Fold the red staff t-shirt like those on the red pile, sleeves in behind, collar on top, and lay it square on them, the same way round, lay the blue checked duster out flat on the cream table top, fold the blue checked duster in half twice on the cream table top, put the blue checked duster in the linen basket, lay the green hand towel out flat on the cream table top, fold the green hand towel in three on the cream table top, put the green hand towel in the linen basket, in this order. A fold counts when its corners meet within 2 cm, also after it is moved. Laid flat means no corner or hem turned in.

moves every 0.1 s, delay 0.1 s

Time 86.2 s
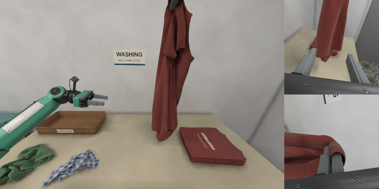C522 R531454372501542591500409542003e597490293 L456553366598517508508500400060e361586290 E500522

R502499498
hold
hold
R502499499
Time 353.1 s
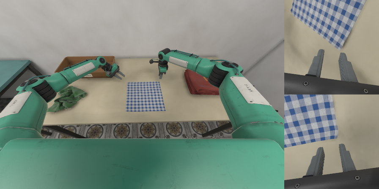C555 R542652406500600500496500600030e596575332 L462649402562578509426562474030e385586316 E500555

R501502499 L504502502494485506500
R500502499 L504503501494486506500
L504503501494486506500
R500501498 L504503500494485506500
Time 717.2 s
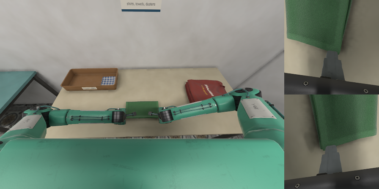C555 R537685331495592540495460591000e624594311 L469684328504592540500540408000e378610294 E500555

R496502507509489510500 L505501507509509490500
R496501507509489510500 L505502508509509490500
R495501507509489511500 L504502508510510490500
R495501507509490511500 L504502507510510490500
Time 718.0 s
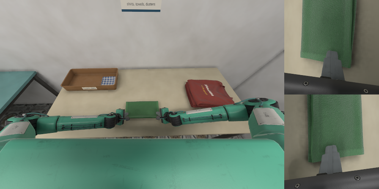C555 R534688337458574552485438577000e635597299 L473687335537574555492562422000e369609284 E500555

R500510501e496504502 L500511501
R500507501e496503502 L500507500
R500504500 L500504499
hold
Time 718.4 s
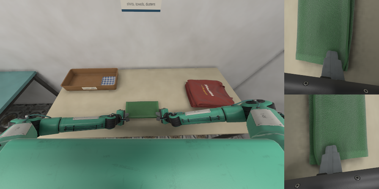C555 R533692338457573552485437576000e634599298 L473691336539573556492563423000e371611283 E500555

hold
R500501498 L500501498
R500501495 L500501496
R500501493 L500501493
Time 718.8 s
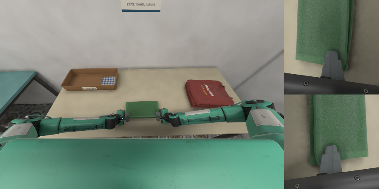C555 R533692338457573553485437576000e634599299 L473692336539573556492563423000e371612283 E500555

R501501490 L500501491
R501501489 L500501490
R501501490 L500502490
R500502492 L500502491
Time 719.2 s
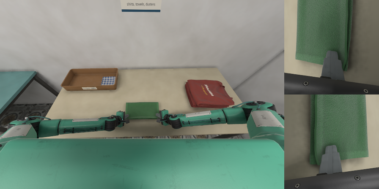C555 R533692335457573553485436576000e635600297 L473692333539573556492563423000e370612282 E500555

R500502493 L499501493
hold
hold
hold
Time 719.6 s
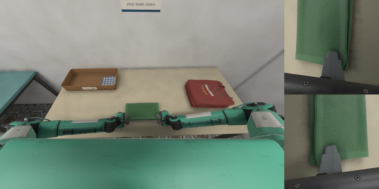C555 R534692333457573553486436576000e635601296 L473692331539573556492563423000e370613280 E500555

R500501493 L500502494
R500501488 L500502489e499500500
R501502484 L500501484
R501502481 L500501481
R501501479 L500502479
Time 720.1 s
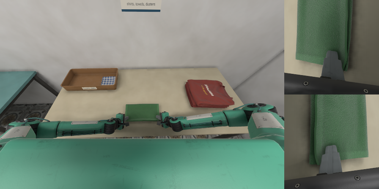C555 R534692330457573553485436576000e636601294 L473691328539573556492563423000e369613279 E500555

R500502478 L500502479
R501502479e501503495 L500501479
R501502479 L500502479
R501502480 L500502480
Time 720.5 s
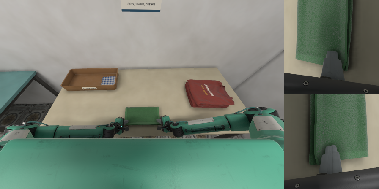C555 R534692322457573553486436576000e637603291 L473691320539573556492563423000e368614275 E500555

R500502479 L500501480
R500502478 L499501479
R501502479 L500502479
R501502479 L500502479
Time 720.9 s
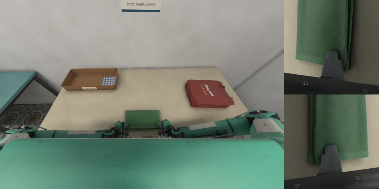C555 R534692314457573553486436576000e638605287 L474691312539573556492563423000e367615271 E500555

R501502479 L500501479
R501502479e500504495 L500501479e499501495
R501502479 L500502479
R500502480 L500502482
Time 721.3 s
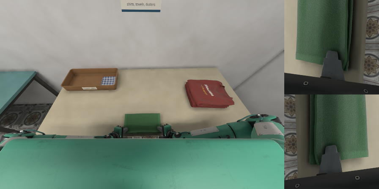C554 R534692306457573553486436576000e639607284 L474691304539573556493563423000e367616267 E500555

R500502482 L500501482
R501502485 L500501484
R501502488 L500501489
R501502492 L500502493
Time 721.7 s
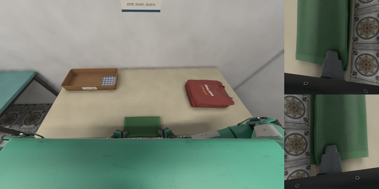C554 R534692300457573553486436576000e640609281 L474691298539573556492563423000e366617264 E500555

hold
hold
R500502498
R500501498 L499500498
R500495497 L499494498
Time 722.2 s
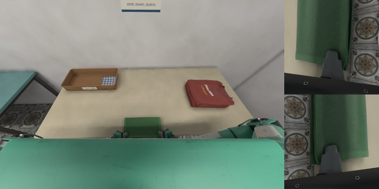C554 R534692298457573553486436576000e640609280 L474692296539573556493563423000e366617263 E500555

R501488495500500500500 L499487497
R502485493504502499500 L499485493504498501500
R504487489508504498500e500507491 L499487488509496503500
R505492486512506497500e496514487 L498492484512495504500
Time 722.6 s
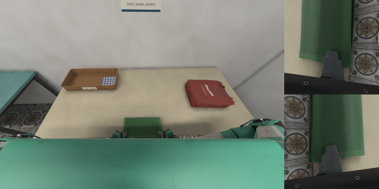C555 R535688297458572555486435575000e641608278 L473687295537572558493565424000e365617262 E500555

R506494485514506497500e494518483 L497495483514494504500
R506496484515506497500e493519481 L497496483514493504500
R506498484515507498500e491520482 L497497483514493503500
R505502486515507498500 L497501485515493503500
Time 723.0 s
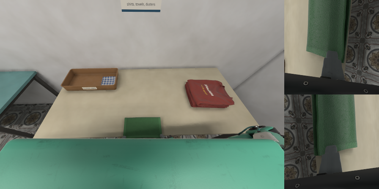C554 R537685291466561571489422562000e639615272 L472685288528562574495577437000e369623254 E500555

R503506487515506499500 L498506486515494503500
R502510488515506499500 L500511487515494502500
R501513488515505500500 L501513488515494502500e520519489
R500513489514505500500 L501513489514495501500
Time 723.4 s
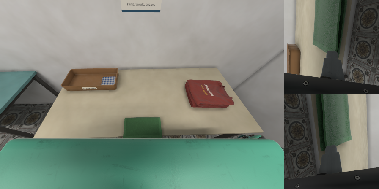C554 R539688286475544586493411544000e633625265 L471687283518545588497589455000e375631246 E500555

R500512490512505500500 L500512490513496501500
R500509492510504500500 L500510491510496501500
R500507493508503500500 L500507493507497501500
hold
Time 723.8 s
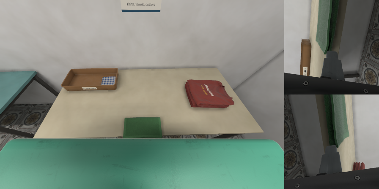C554 R539693282481527594495404527000e626633259 L472692279511528595498596472000e384637242 E500555

L500501499501500500500
L500500500
hold
R500500500500500499540 L500499500500500500540
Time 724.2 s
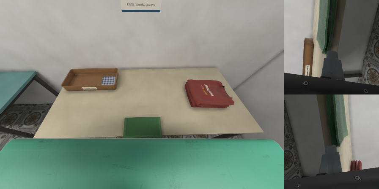C554 R539694281482524595496403524000e624634258 L472693278510525596498597476000e385638241 E500555

R499500502500500499540 L499500502500500500540
R498500504500500500536 L499500505500500500538
R497500507 L499500509
R497500510e497500508 L499500511
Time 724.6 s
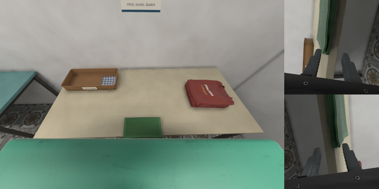C554 R539694282482524595495403524046e624634259 L472693279510525596498597476046e385638241 E500555

R497500511 L499500512
R497500511 L500500512
R498500511 L500500511
R499500510 L500500511
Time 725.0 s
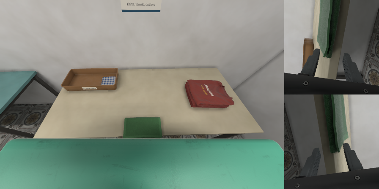C554 R537694287482524595495403524046e623634262 L471694284510525596498597476046e385638243 E500555

R499500510 L500500511
R499500510 L500500510
R499499508 L500500508
R500499505 L500500505
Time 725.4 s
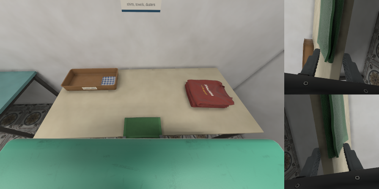C554 R537695291482524595495403524046e623634263 L471694289510525596498597476046e384637246 E500555

L500500502
R500500499
hold
hold
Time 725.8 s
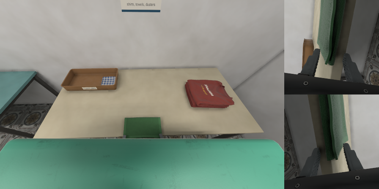C554 R537695293482524595495403524046e623633264 L471694291510525596498597476046e384637246 E500555

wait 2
R500499499500500500491 L500500499500500500491
hold
R500499499500500500491 L500500499500500500491
hold
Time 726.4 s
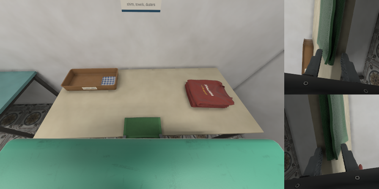C554 R537695293482524595495403524037e623633264 L471694291510525596498597475037e384637246 E500555

R500500499501500500491 L500499499500500500491
hold
R500499499500500500491 L500500499500500500491
R500499499
